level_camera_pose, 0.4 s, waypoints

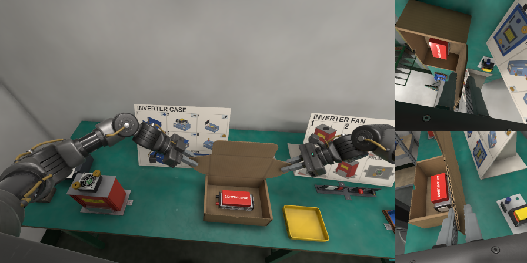R 324 624 371, -76 65 5, 7 1 100, 12. L -12 622 396, 76 64 -7, 8 1 100, 16. Base. Camera 811, 0 75 66, 100 0 0
R581656343424565505507501600012 L497655349576564493508501600016 B500500500

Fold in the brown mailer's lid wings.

R579658343424565506508500600012 L500658348576564494508500600016
